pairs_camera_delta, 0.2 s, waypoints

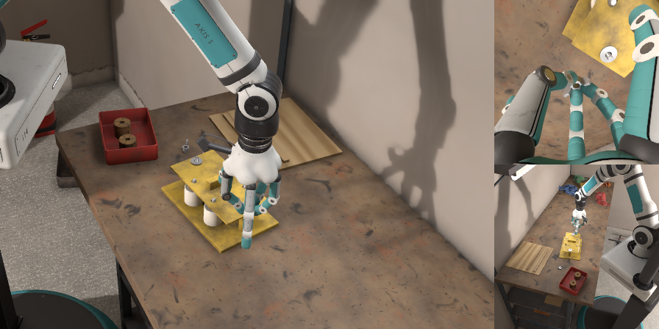R 3 80 1225, -7 78 62, 96 -11 25, 10, tips 0 -12 146, 89 -29 145, 8 10 146, -8 11 146, -90 -29 145. Base. Camera 948, 7 -78 -62

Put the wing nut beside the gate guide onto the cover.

position x=-1 y=-15 z=+21 rotation rx=+1.4 ry=-17.2 rz=-13.7 grip=-10 thumb thumb_x=+0 thumb_y=+21 thumb_z=-14 middle middle_x=-11 middle_y=-15 middle_z=-12 ring ring_x=+11 ring_y=-16 ring_z=-12 little little_x=+0 little_y=+0 little_z=+0 | base forward=+0 left=+0 turn_left=+0.0
